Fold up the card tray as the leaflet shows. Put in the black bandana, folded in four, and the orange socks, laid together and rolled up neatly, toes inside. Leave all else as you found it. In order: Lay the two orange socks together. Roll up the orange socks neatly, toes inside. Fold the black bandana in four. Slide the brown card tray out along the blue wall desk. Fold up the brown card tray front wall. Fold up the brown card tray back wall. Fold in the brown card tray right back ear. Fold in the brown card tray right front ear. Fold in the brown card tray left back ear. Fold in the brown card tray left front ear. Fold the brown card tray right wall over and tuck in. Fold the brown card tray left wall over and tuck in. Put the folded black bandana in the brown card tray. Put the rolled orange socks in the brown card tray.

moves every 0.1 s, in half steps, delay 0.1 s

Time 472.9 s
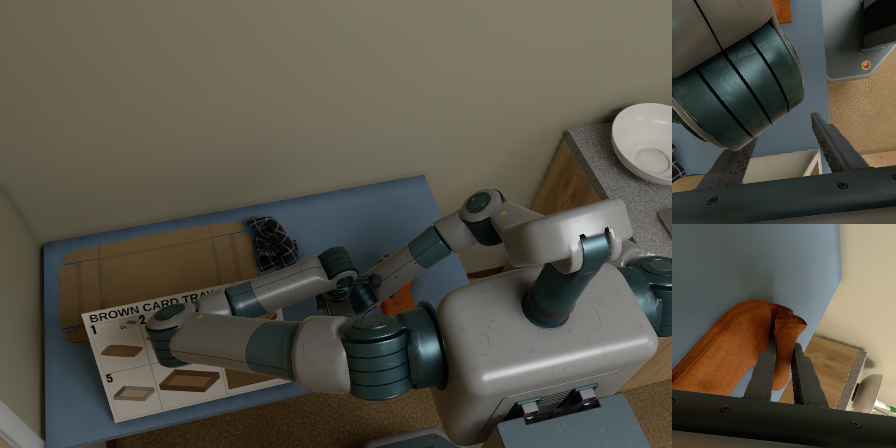C554 R557871485547558566534419548020e593788466 L510854431500600499525499403074e436784390

hold
hold
R504500501 L496488505500494500500
R504502501 L489476515500488500500
R507504504 L479460527500478500500
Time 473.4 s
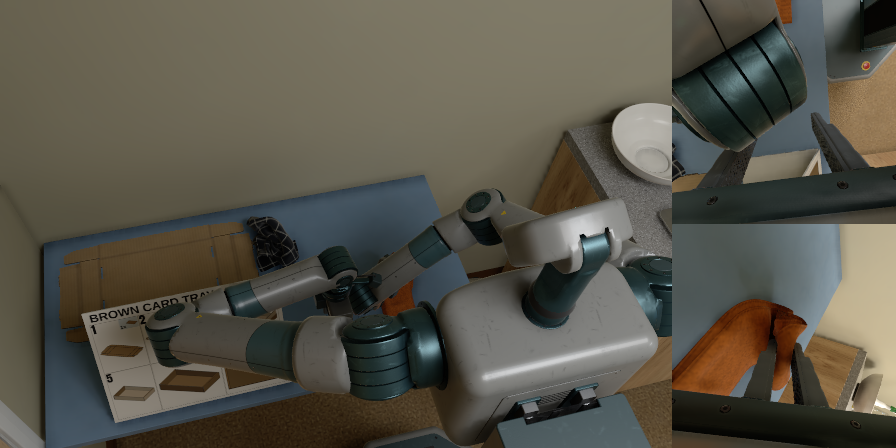C554 R557871485547558566534419548020e593788466 L509853431501600499526499404074e436784390

R507506504503500499500 L472452535500472500500
R508506507 L467448544500466500500
R508508507 L464452551499462502500
R510508508503500499500 L466462558499460502500
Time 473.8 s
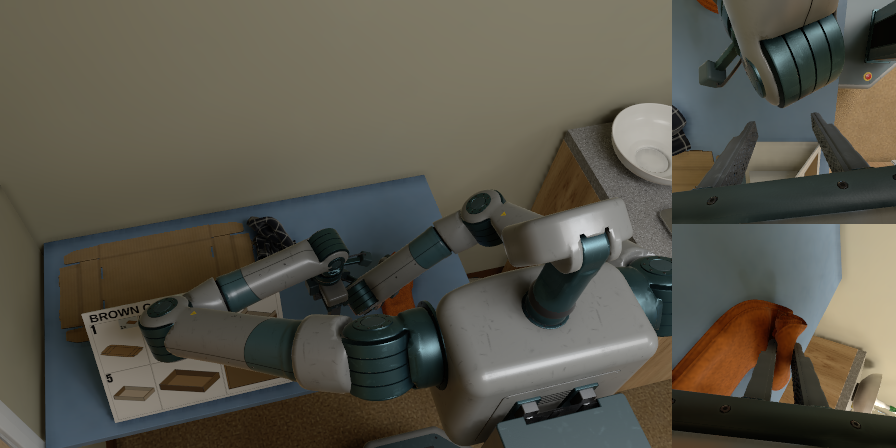C554 R558873486548557567533418547020e593789466 L503845439501600499545499411074e433778392

R510508509 L469476562500460500500
R510506509 L472488560500460500500
R510506509 L474494559500460500500
R510506509503500499500 L474498559501458503500
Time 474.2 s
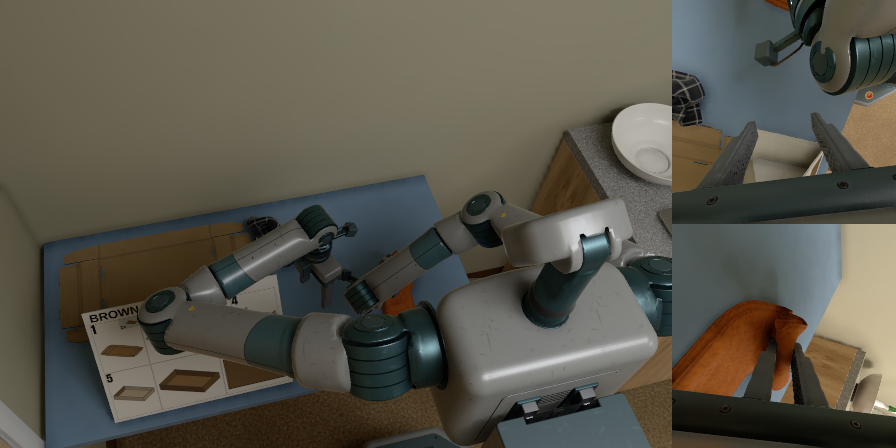C554 R559874488548556567533417546020e593789465 L498842448501600499563499422074e433777394

R510506509 L476498561501458503500
R510506509 L477498564501460503500
R510504509 L476498566502460501500
R511504510 L478498567500460500500
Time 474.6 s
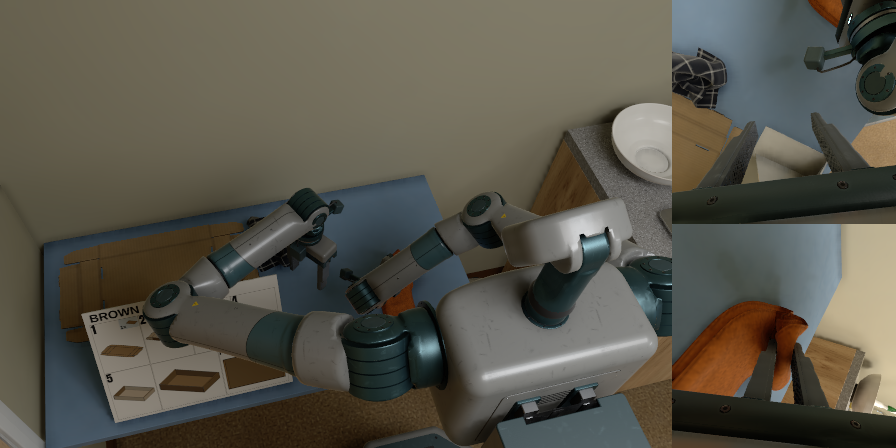C554 R560876489548556568532417545020e594790465 L493842460500600499580499440074e435777398

R511504510 L480498567500460500500
R511504510 L481498565502462501500
R510504508 L484498560501466503500
R508502507 L487498553501472503500
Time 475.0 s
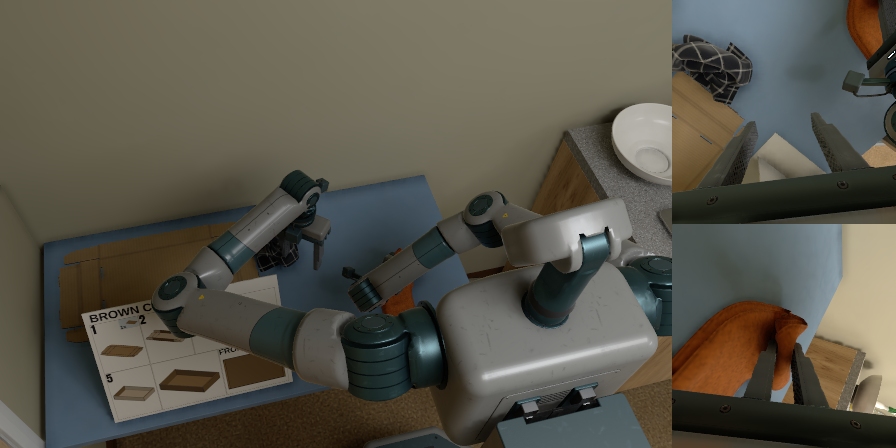C554 R561877492548555568532417545020e595790466 L489842471501600499592499461074e438778403

R505502504 L491496541502478501500
L494498523502486501500
hold
L502498501
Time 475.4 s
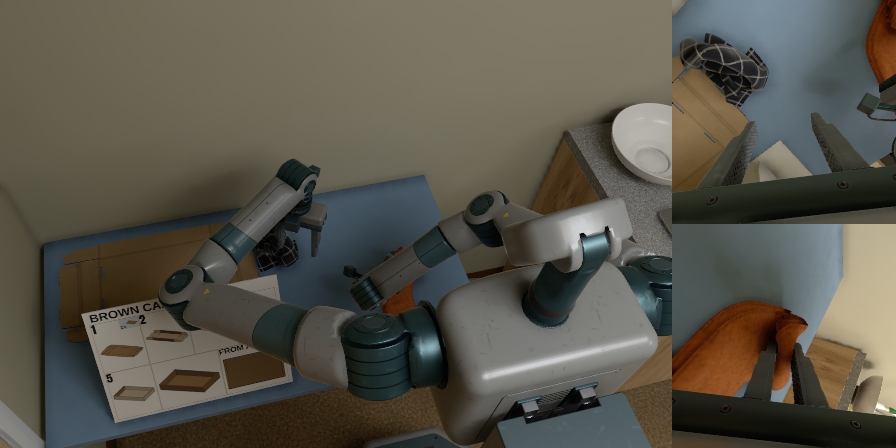C554 R562877493548555568532417545020e596790466 L487842478501600499596499473074e441779407

hold
R503498499
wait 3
L504496499
hold
hold
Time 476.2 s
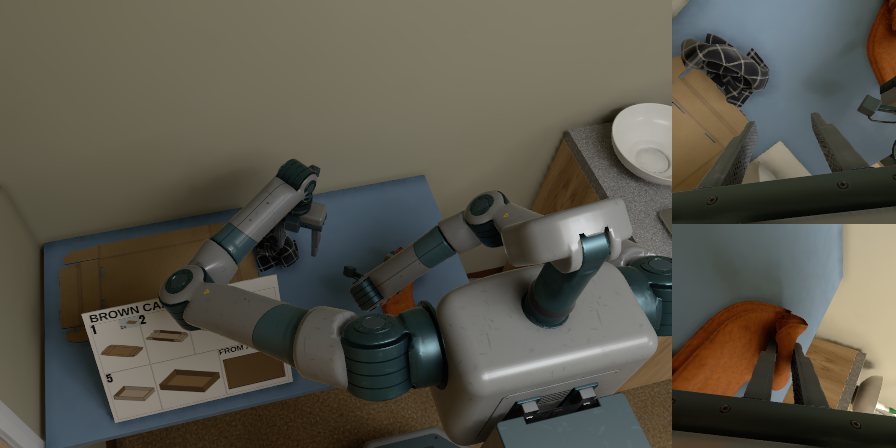C554 R562877492548555568532417545020e596790466 L488842478500600500596500473074e441779407

R506492502500500500512
R507488504
R506488502
hold
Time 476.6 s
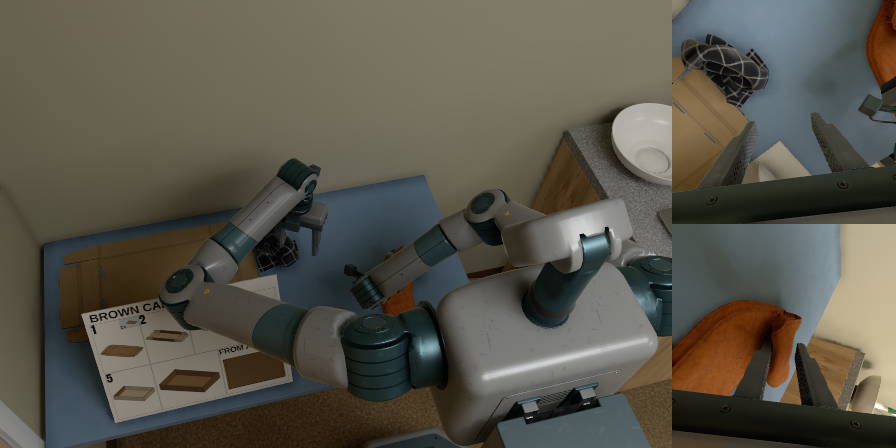C554 R562876493548555568532417545032e596789467 L488842478500600500596500473074e441779407

R503496499
hold
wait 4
R506492502500500500516
R507486504
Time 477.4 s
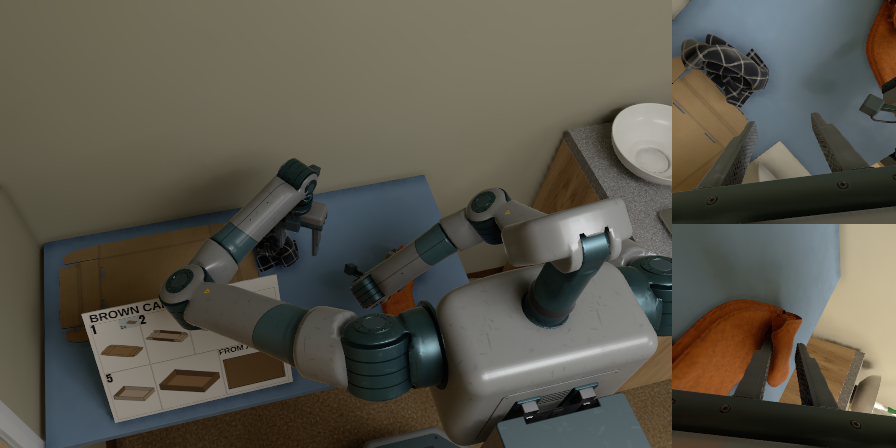C554 R563876493548555568532417545032e596789467 L488842478500600500596500473074e441779407

R506486506
hold
hold
hold
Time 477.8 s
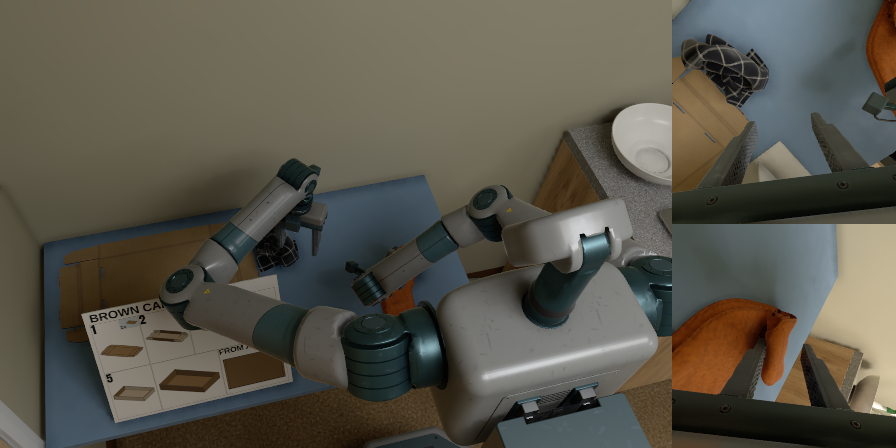C554 R563874494548556568532417545048e597788468 L488842478500600500596500473074e441779407

hold
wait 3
R496500488497500503500
R488500479491500508500
R482502471486500512500
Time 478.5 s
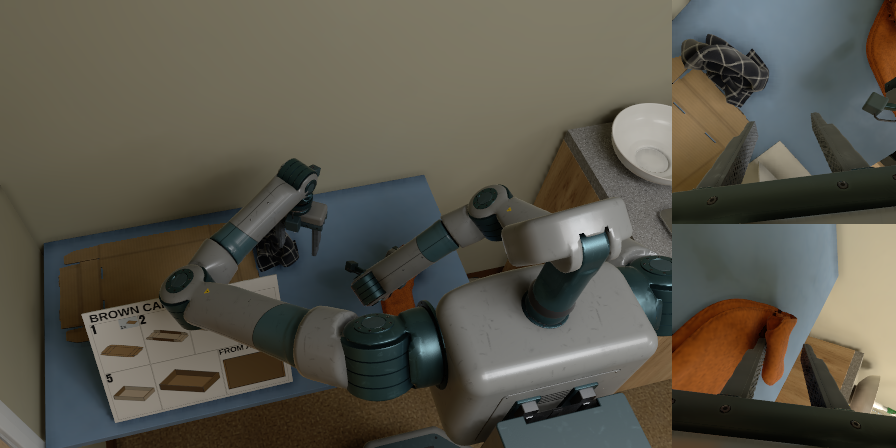C554 R563874493548557567533418546048e597788469 L488842478500600500596500473074e441779407

R482502471480500517500
R484504472475500519500
R487504477475500519500
R492504485481500513500
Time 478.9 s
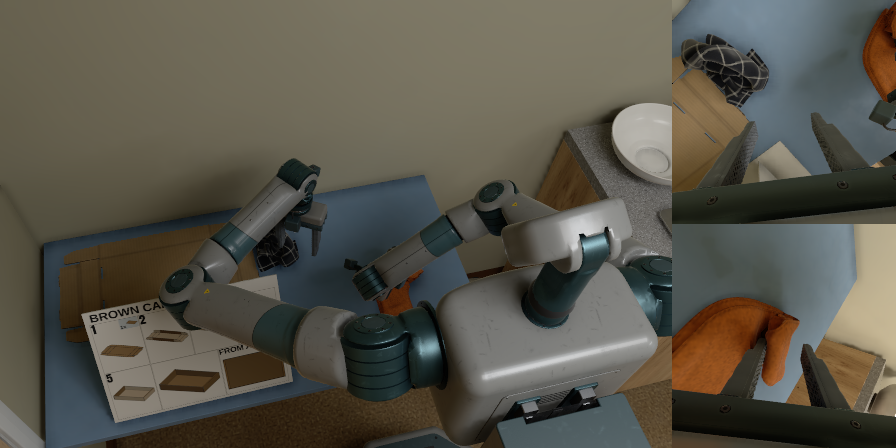C554 R559875489542569559540427556048e600786471 L488842478500600500596500473074e441779407

hold
hold
R501498498
hold
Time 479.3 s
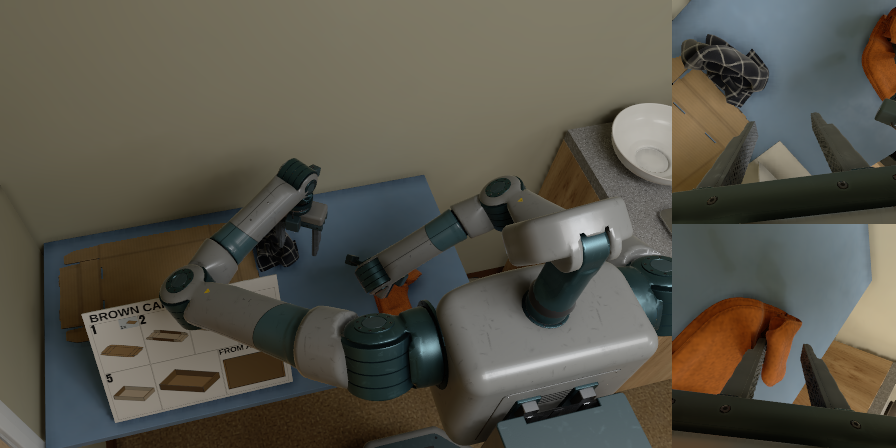C554 R558876487539574555543432560048e603785473 L488842478500600500596500473074e441779407

hold
hold
hold
hold
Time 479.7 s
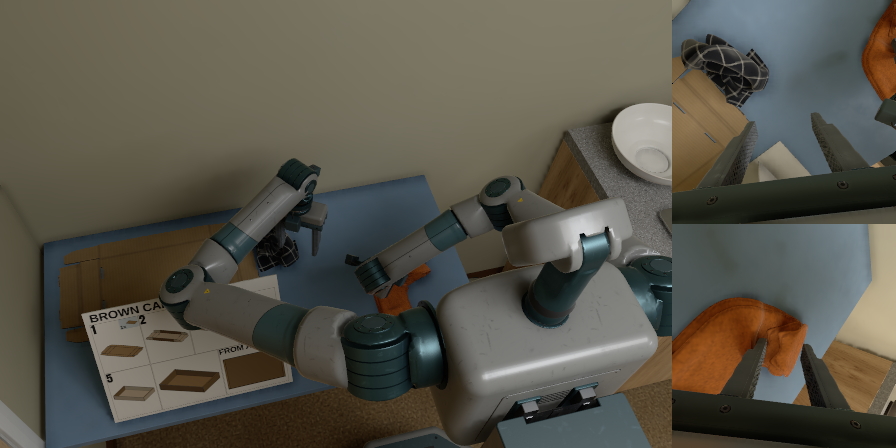C554 R558876487539574555543432560048e603785473 L488842478500600500596500473074e441779407

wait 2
R506498500489506509516
R512500502479512518500
R515500507471516524500
R513502504471516524500
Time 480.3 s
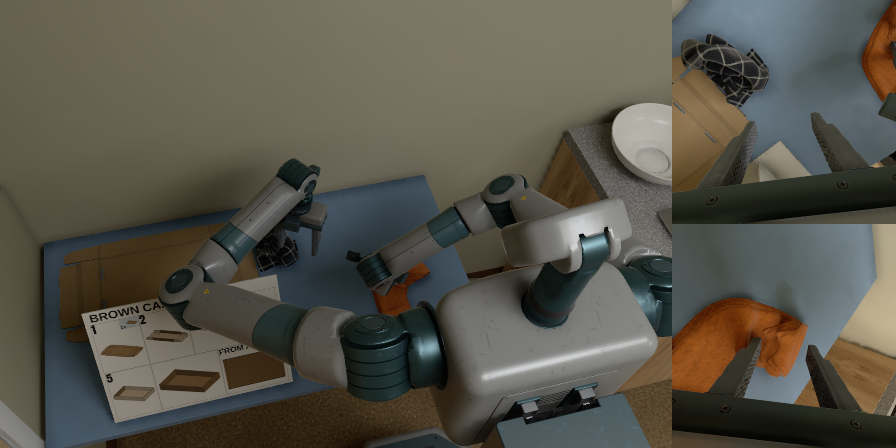C554 R559875488537580548549440563063e610784476 L488842478500600500596500473074e441779407

R510498503479512518500
hold
R503498499 L501498496
hold
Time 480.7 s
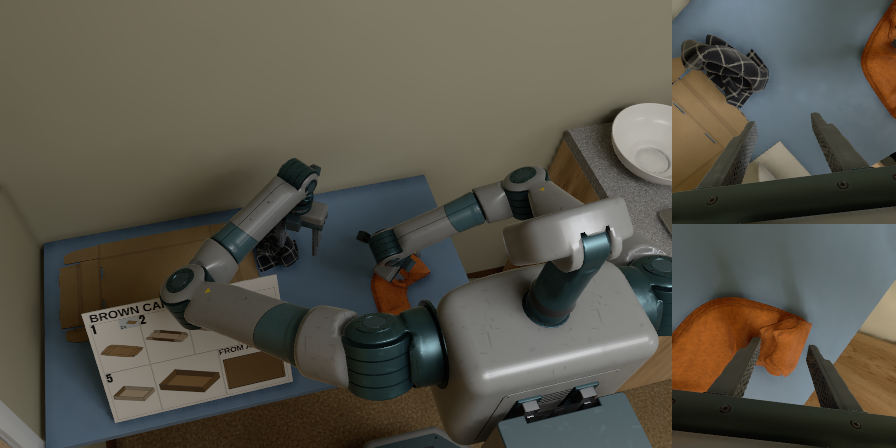C554 R561876488531588536558452566064e616783479 L488842478500600500596500473074e441779407

hold
R504500499494502504520
R508502502491504510500
R513504504484508516500
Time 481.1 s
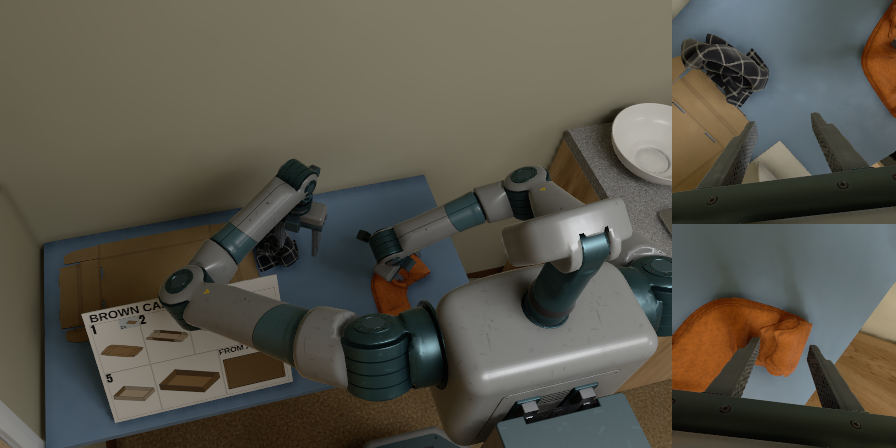C554 R560876488531588535559453566081e616783479 L488842478500600500596500473074e441779407

R515508505479510520500
R515510505475512525500
R513512504474514527500
R511512504474514527500
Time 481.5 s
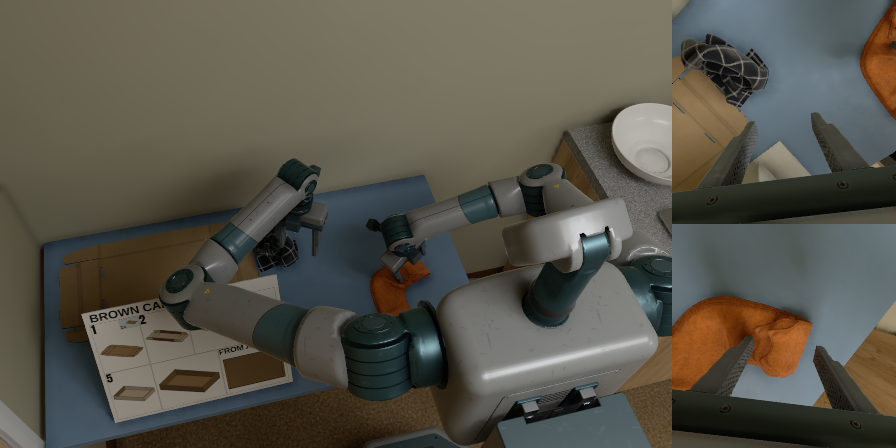C554 R562877489523595523567468567084e626782481 L488842478500600500596500473074e441779407

R508512501476512528500
R507514498475510530500
R508516496475510530500
R505514497479508525500
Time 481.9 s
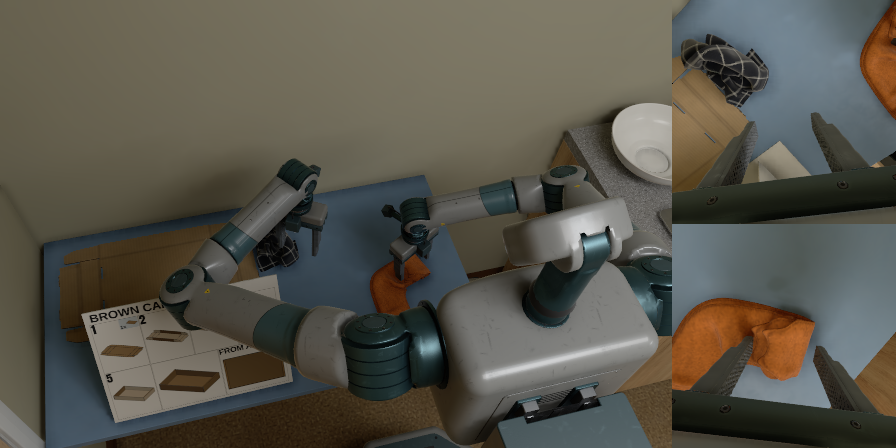C554 R564880490506600505576493565084e642785481 L488842478500600500596500473074e441779407

R503510499486506518500
R501506498492504512500
hold
hold
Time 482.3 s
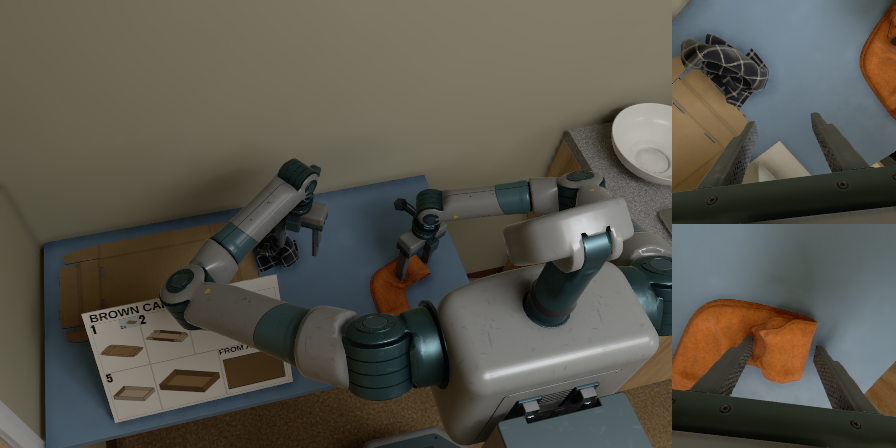C554 R564882490496600496578506562084e646786480 L488842478500600500596500473074e441779407

hold
hold
R506498500500500500494
R508498502499500502500
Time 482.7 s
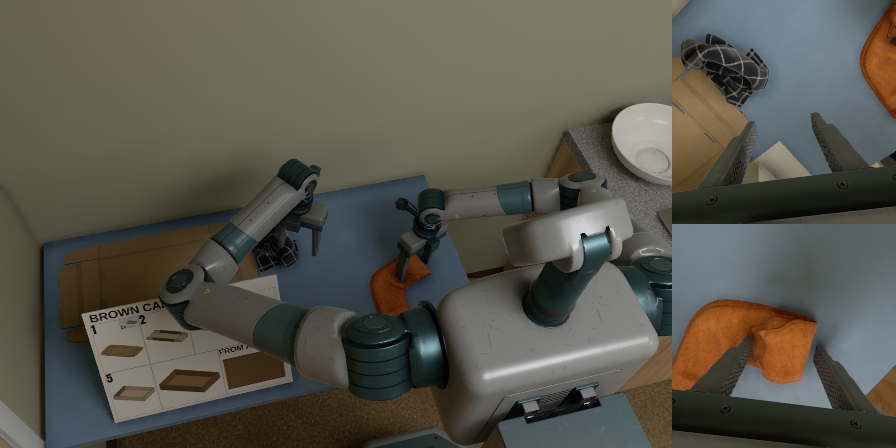C554 R564882490495600496578507562081e647786480 L488842478500600500596500473074e441779407

R508498502499500502495
hold
hold
hold
